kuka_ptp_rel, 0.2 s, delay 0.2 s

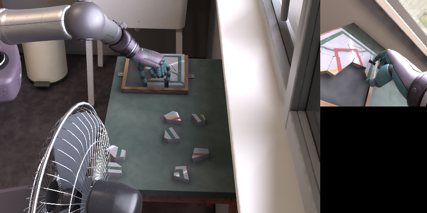R joints 34 75 59 110 -138 64 113, 587 65 43, 17 -4 -98, 95 -25 17, 42, tips 15 8 124, 15 85 125, 7 44 74, -10 41 66, -22 39 60. Torso joints 694. Base. Camera 235 -1382 1052, 20 77 -60, 97 -24 1

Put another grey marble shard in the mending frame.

PTP_REL {A1 -0.10, A2 -0.02, A3 -0.05, A4 -0.59, A5 0.21, A6 -0.41, A7 -0.35}
GRIP(40.2)
SET_thumb({thumb_x 0.1, thumb_y 1.0, thumb_z 1.0})
